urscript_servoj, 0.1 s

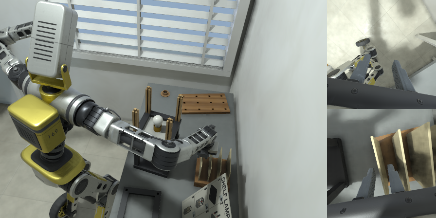R joints 27 96 -52 90 -78 55 -32, 354 -551 144, 20 7 -98, 39 -92 2, 26. L joints 107 78 -81 129 110 -108 -66, 299 300 355, -1 0 -100, 86 -50 -1, 46. Torso joints 390. Base. Camera -444 -797 1245, 61 36 -70, 55 -83 5
servoj([0.4784, 1.6834, -0.9082, 1.5727, -1.3575, 0.9562, -0.5525]) # right
rq_move(195) # right
servoj([1.8711, 1.3660, -1.4127, 2.2508, 1.9198, -1.8820, -1.1524]) # left
rq_move(150) # left
set_torso([0.390])
set_base([0.000, 0.000, 0.0000])

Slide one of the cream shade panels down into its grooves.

servoj([0.4631, 1.6593, -0.9217, 1.5575, -1.3708, 0.9253, -0.5541]) # right
